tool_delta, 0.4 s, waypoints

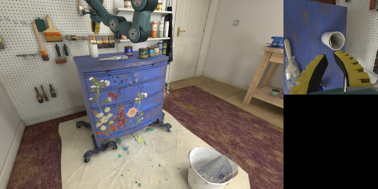R -375 55 1153, -30 91 29, -65 -42 63, 17. Base. Camera 1119, 0 47 88, 100 -1 0

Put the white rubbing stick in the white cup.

done
